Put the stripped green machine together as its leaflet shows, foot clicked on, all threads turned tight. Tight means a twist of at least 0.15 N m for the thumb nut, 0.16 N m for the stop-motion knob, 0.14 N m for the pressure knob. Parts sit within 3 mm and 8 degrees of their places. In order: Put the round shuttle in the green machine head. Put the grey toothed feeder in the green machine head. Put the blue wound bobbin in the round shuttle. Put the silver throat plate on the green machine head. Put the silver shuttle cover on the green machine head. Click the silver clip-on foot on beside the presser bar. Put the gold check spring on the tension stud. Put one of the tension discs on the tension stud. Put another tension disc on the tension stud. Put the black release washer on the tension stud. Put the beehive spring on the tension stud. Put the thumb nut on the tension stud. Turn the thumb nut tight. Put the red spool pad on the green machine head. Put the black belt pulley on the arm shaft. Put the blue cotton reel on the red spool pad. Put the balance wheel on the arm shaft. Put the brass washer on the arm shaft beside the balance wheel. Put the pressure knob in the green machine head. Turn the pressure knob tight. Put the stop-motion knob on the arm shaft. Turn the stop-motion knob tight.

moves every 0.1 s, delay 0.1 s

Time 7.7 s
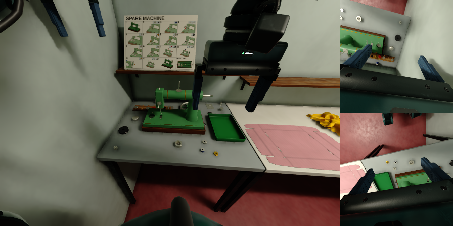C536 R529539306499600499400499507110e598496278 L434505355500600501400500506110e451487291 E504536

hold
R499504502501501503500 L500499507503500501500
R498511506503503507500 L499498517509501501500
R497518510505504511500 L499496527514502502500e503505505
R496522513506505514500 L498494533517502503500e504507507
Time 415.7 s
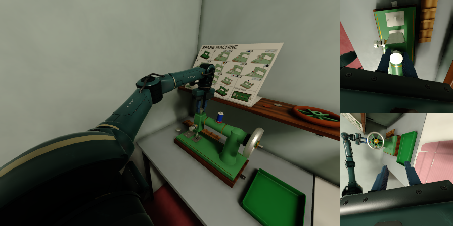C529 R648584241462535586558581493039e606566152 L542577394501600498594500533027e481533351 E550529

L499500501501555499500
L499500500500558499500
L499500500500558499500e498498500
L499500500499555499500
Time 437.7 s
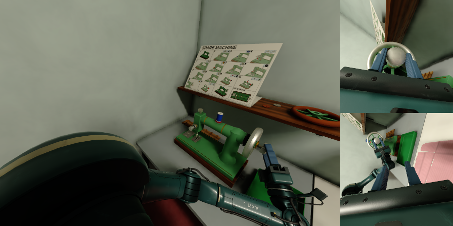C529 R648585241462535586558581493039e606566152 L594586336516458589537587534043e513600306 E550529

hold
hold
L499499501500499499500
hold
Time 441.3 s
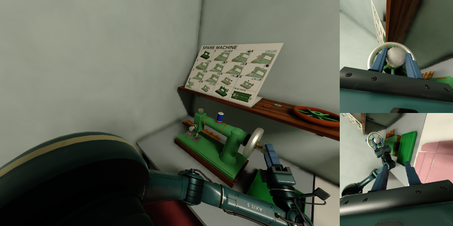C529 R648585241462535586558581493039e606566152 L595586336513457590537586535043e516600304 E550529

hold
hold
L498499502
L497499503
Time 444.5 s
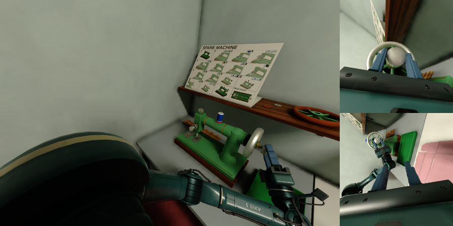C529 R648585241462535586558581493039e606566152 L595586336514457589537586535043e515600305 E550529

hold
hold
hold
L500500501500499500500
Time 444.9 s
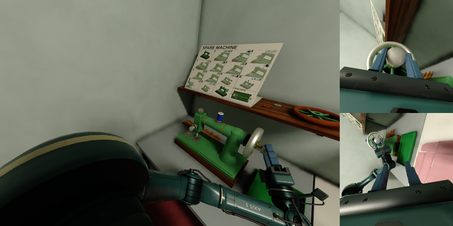C529 R648585241462535586558581493039e606566152 L595586336514457589537586535043e515600305 E550529

L501500500
L500498499
L499497498
L498497498
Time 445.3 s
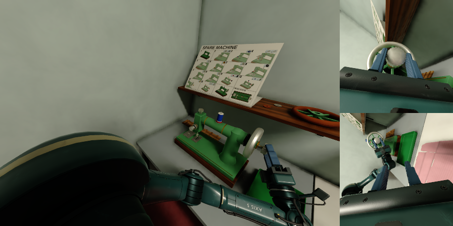C529 R648585241462535586558581493039e606566152 L595586336514458590536586535043e515600304 E550529

L499499499
hold
hold
hold
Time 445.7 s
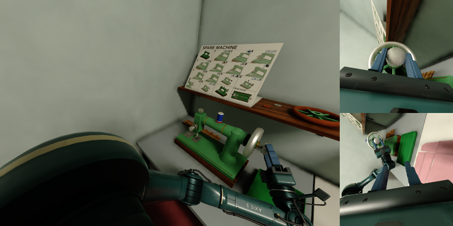C529 R648585241462535586558581493039e606566152 L595586335514457589536586535043e515600305 E550529

L499499501
L498499502
L497500504
L496500505
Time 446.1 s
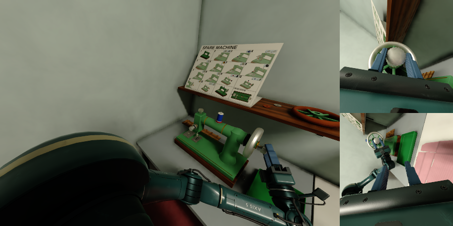C529 R648585241462535586558581493039e606566152 L594586335514458589536586535043e515600305 E550529

L496499505
L496499504
L496499504
L497499504
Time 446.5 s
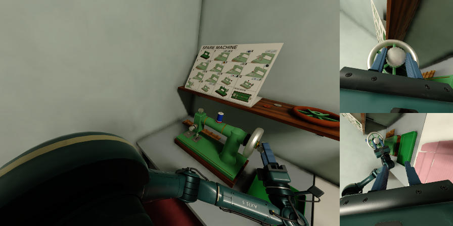C529 R648585241462535586558581493039e606566152 L593586337514458590537586535043e513601307 E550529

L497499503500499500500
hold
hold
L499500500500500500500
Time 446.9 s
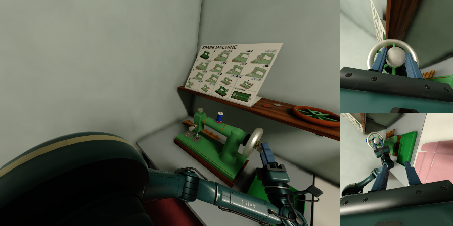C529 R648585241462535586558581493039e606566152 L592586338514458590537586535043e512601307 E550529

hold
hold
hold
L500500500
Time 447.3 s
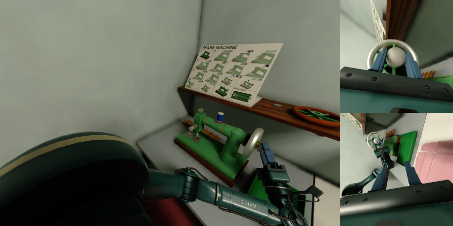C529 R648585241462535586558581493039e606566152 L593586337514458590537586534043e512601307 E550529

hold
hold
hold
L500500500500500500510
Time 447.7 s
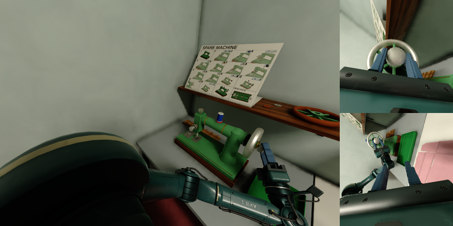C529 R648585241462535586558581493039e606566152 L593586337514458590537586534043e513601307 E550529

L500500500500500500507
hold
hold
hold
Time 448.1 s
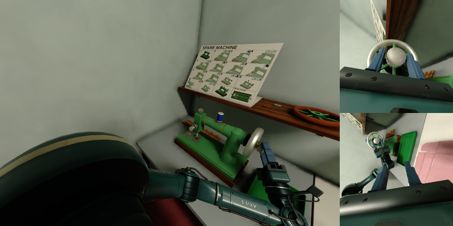C529 R648585241462535586558581493039e606566152 L593586337514458590537586534050e513601307 E550529

hold
hold
hold
hold
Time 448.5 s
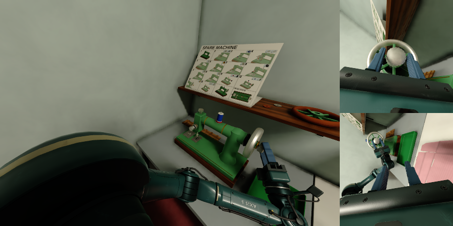C529 R648585241462535586558581493039e606566152 L593586337514458590537586535050e513601307 E550529

R495500512502498499500 L501503489
R489501524505497498500 L501507479499500499500
R484502536507495497500 L500512477495505497500
R481502541508494497500 L497515482491511496500
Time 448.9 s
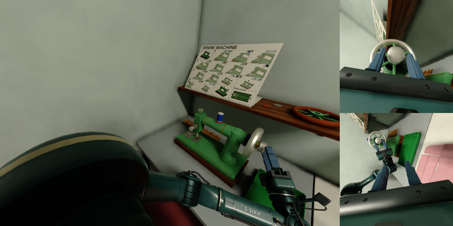C529 R645585247460532586560580498039e607568154 L593588332515459590538586533050e514601304 E550529

R479501546509494497500 L494516485489514495500
R478502546509494497500 L492516487488514495500
R478502545509494496500 L490517488488514495500
R477503546509494496515 L488517489489514495500
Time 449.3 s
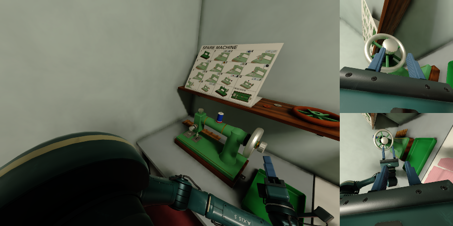C529 R637586264454524585563577512039e609575164 L591594326528471591547587513050e506607304 E550529

R477502545509495497500 L486516491489514495500
R476502545508495497500 L484516492488514496500
R476502545508495496500 L481516493488514496500
R475501545509495496500 L478515494488513496500
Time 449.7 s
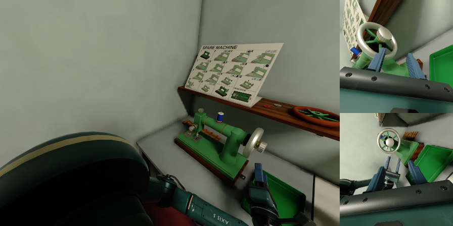C529 R625587286447515583565570529054e609582178 L584602321548486587553583484050e494612308 E550529

R476501544509495497500 L476514496488513497500
R475501543508495497500 L475514498488513498500
R474501543507495496500 L473514500487513499500
R474501543508496496500 L472513502486512500500
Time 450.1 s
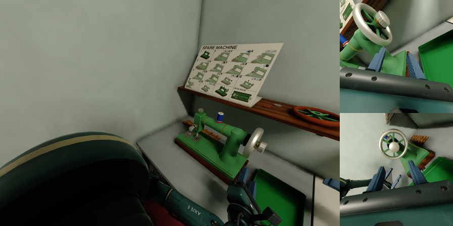C529 R614587305441507580566563542054e607587194 L574608320564499577551576459050e477614314 E550529

R473501542508496497500 L472512505486511503500
R472501541507496497500 L474513507486510506500
R473500538506497497500 L478513510486508509500
R476500534505498498500 L483514513487507511500
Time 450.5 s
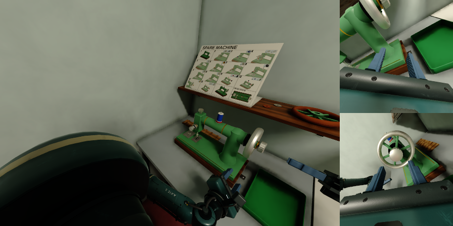C529 R603588322436502577565554553054e603588212 L562614322574518564539567437050e458608323 E550529

R480500527503499499500 L490514514488505511500
R484500520 L494515514489504510500
R492500510500500500500 L497513511491503508500
R498500503 L498510508493502506500
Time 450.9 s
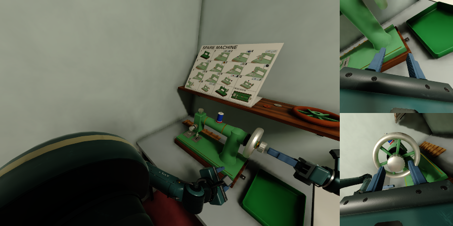C529 R594587333435500576565551556054e598587222 L558620328574539554524560423050e450600330 E550529

L499506504496501504500
hold
hold
R500500500
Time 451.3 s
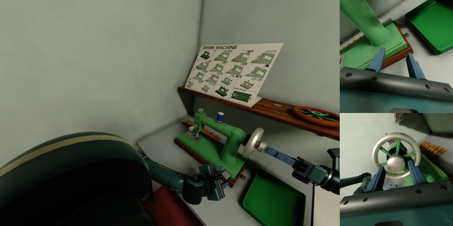C529 R594587333435500576565551556054e598587223 L558622329573545551521557420050e450597333 E550529

hold
hold
hold
hold
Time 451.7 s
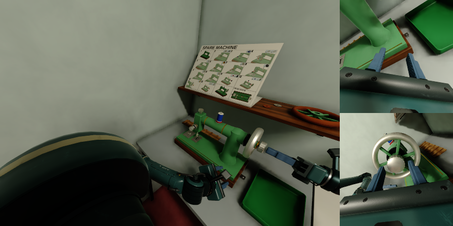C529 R594587333435500576565551556054e598587223 L558622329573545551521557420050e450597333 E550529

R495500505501499500500
R491500509
R490500511
R494500508
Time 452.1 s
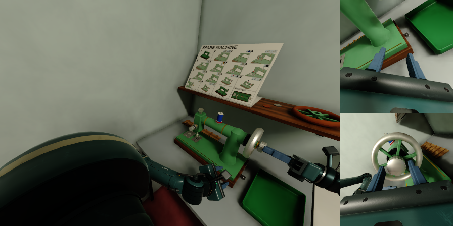C529 R592587335434499575565551557054e597587225 L558622329573545551521557420050e450597333 E550529

R497500504
R499500501
hold
R500500500500500500478
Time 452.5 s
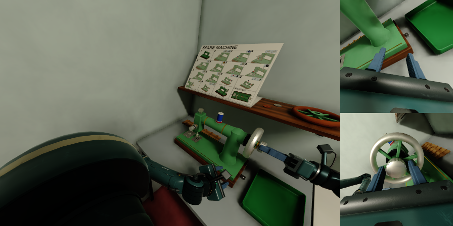C529 R591587337434499575565551557054e596587227 L558622329573545551521557420050e450597333 E550529

hold
hold
hold
hold
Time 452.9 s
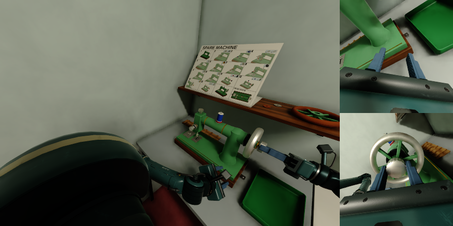C529 R591587337434499575565551557043e596587227 L558622329573545551521557420050e450597333 E550529

hold
hold
hold
hold
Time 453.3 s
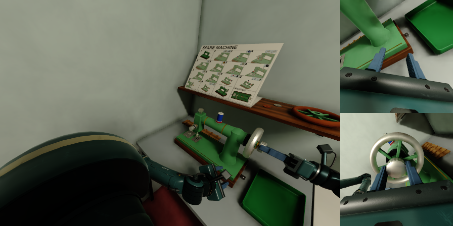C529 R591587337434499575565551557043e596587227 L558622329573545551521557420050e450597333 E550529

R500500501
R499500502
hold
hold
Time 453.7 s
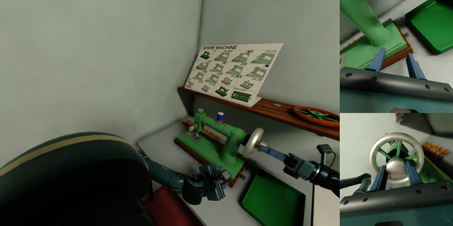C529 R591587337434499575565551557043e596587227 L558622329573545551521557420050e450597333 E550529

R499500502486500517500
R499500502471500534500
R499500502464500541500
R499500502464499541500
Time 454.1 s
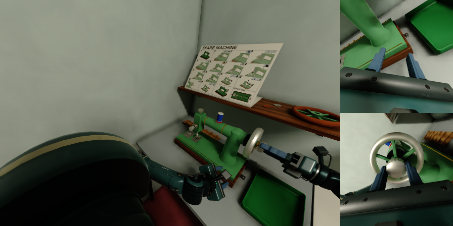C529 R591587337434499575550574545043e597586227 L558621329573545551521557420050e450597333 E550529

R499500502464499542500
R499500502465499540500
R499500502473499530500
R499500502482500521500
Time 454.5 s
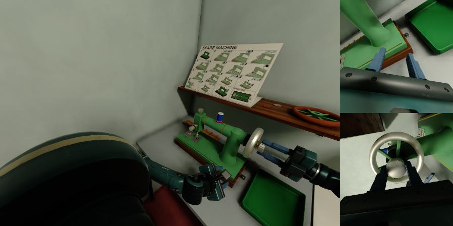C529 R591587337434499575490599493043e599584226 L558622329573545551521557420050e450597333 E550529

R499500502487500515500
R499500502487500514500
R499500502487500514500
R499500502486500516500
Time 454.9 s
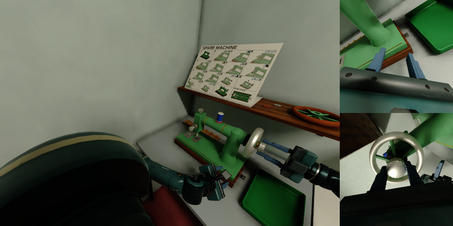C529 R591587337434499575469591474042e599583226 L558622329573545551521557420050e450597333 E550529

R499500502478499525500
R499500502469499535500
R499501502464499541500
R499501502465499540500
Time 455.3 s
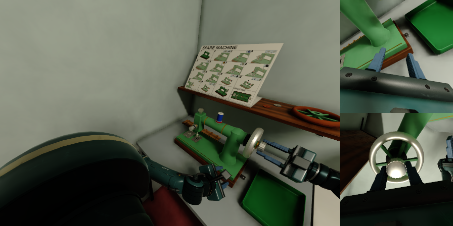C529 R591587337434498575438558447042e600581226 L558622329573545551521557420050e450597333 E550529

R499501502473499530500
R499501502481499520500
R499501502486499515500
R499501502487499513500
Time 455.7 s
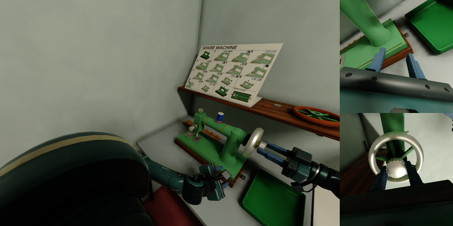C529 R591587337435498576425509435042e602579225 L558621329573545551521557420050e450597333 E550529

R499501502487499514500
R499501501486499516500
R498500501478499525500
R498500502469498535500
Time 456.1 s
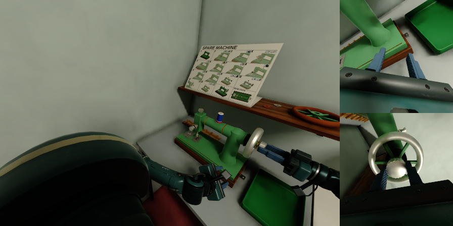C529 R591587337435498576426479436042e603578225 L558622329573545551521557420050e450597333 E550529

R498500502465498540500
R498500501464498541500
R498500501464498542500
R498500501466498539510
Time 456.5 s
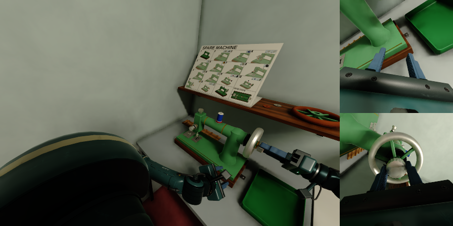C529 R591587337435499576458417463042e604575225 L558622329573545551521557420050e450597333 E550529

R498500501478499526507
hold
R499500500499499502500
hold
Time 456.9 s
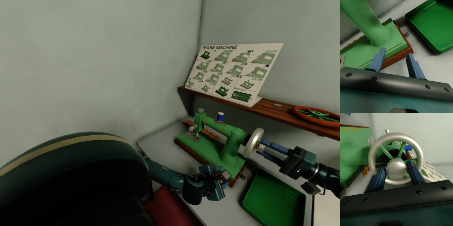C529 R590587337435499576486402486049e605573225 L558622329573545551521557420050e450597333 E550529

hold
R500500500503500497500
R500500500515500483500
R500500500529501467500
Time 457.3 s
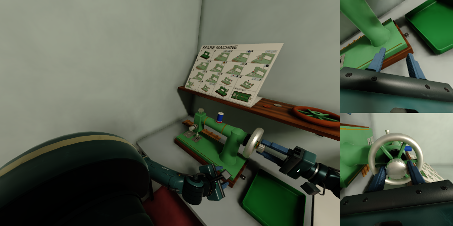C529 R590587338434499575481403482049e605573226 L558622329573545551521557420050e450597333 E550529

R500500500536501458500
R501500500538501456500
R501500500538500457500
R500501500538500457500
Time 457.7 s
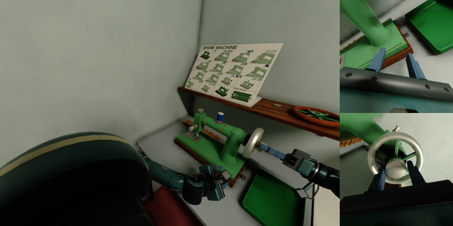C529 R590587338434499575439441446049e603576225 L558622329573545551521557420050e450597333 E550529

R499500500537501457500
R500500500538501457500
R501500500538501457500
R500501500537501457500
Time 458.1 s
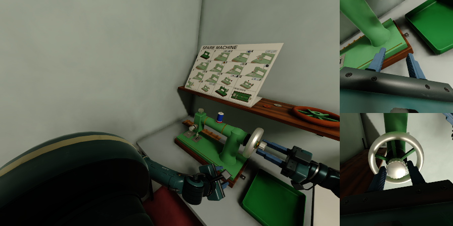C529 R590587338434499575428530438049e601579226 L558622329573545551521557420050e450597333 E550529

R500500500538501456500
R500500500538500457500
R500500500538500457500
R500500500538501457500
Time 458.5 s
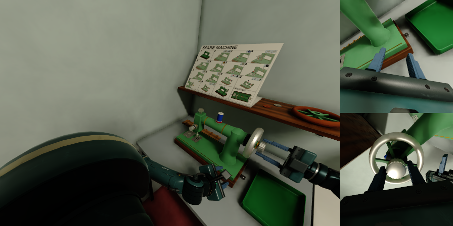C529 R590587338434499575469591474049e599582226 L558622329573545551521557420050e450597333 E550529

R500500499538501457500
R500500500537501457500
R500500500538501456500
R500501500538500456500
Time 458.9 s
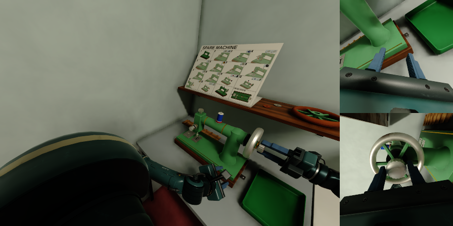C529 R590587337434499575530591528049e597585227 L558622329573545551521557420050e450597333 E550529

R500500500537500457500
R500500500538501457500
R500500500538501457500
R500500500538500456500
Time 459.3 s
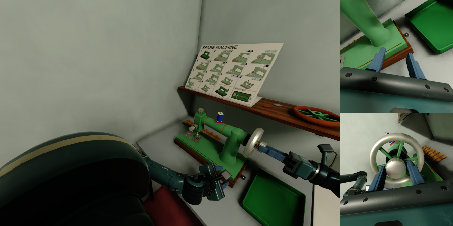C529 R590588337434499576571531563049e595587228 L558622329573545551521557420050e450597333 E550529

R500499500538500456500
R500501500537500457500
R500500500538500457500
R500500500538500457500
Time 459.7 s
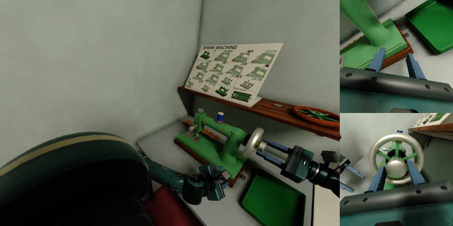C529 R590587337434499575565450557049e593589229 L558622329573545551521557420050e450597333 E550529

R500500500538501457500
R501500500535501460488
R500500500522500475500
R500500500506500493500
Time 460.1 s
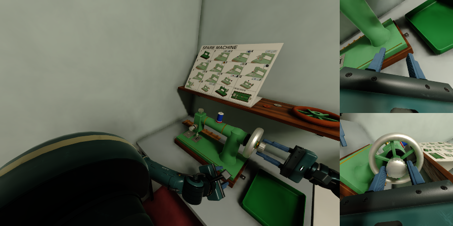C529 R590587337434499575526406521048e592590229 L558622329573545551521557420050e450597333 E550529

R499500500486500516500
R499500500470499534500
R499500500463499542493
R499500500462500543504
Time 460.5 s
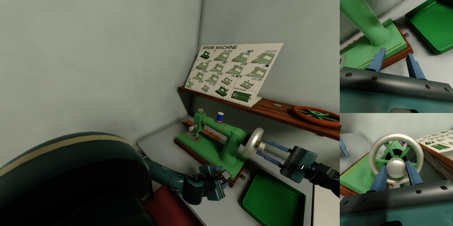C529 R590587337434499575547421540043e592590229 L558622329573545551521557420050e450597333 E550529

R499500500462499543500
R499500500464499541500
R500500500472499531500
R500500500482499521500
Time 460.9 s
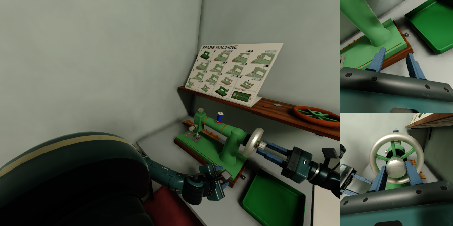C529 R590587337435499576575489565043e594589228 L558622329573545551521557420050e450597333 E550529

R500500500487499515500
R500500501487499515500
R500500501487499515500
R500500501486499516500
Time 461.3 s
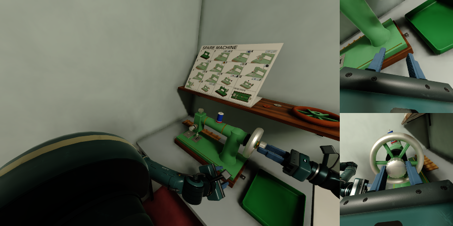C529 R590587337435499576574520564043e595588228 L558622329573545551521557420050e450597333 E550529

R500500501478499525500
R500500501468499537500
R500500501463499543500
R500500501464499541500
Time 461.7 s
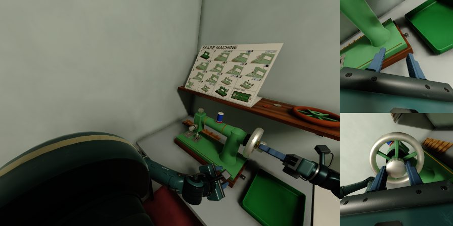C529 R590587337435499576554569548043e596587227 L558621329573545551521557420050e450597333 E550529

R500500501472499532500
R500500501482499521500
R500500501487500516500
R500500501488500515500
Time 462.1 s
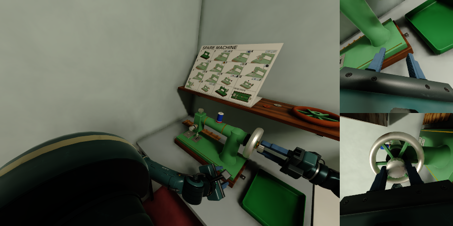C529 R590587337434499575519597517043e598585227 L558622329573545551521557420050e450597333 E550529

R500500501488500514500
R500500501486500516500
R500500501477500526500
R500500501468499537500
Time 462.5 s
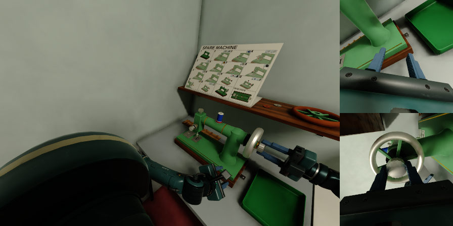C529 R590587337434499575499600501043e598584226 L558622329573545551521557420050e450597333 E550529

R500500501463499543500
R500501501463499543500
R500501501462499543500
R500501501463499541500
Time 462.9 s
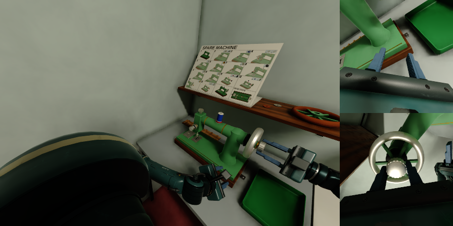C529 R590587337434498575442565451043e600582226 L558622329573545551521557420050e450597333 E550529

R500501501471499531500
R500501501481499521500
R500501501486499516500
R500501501487499514500
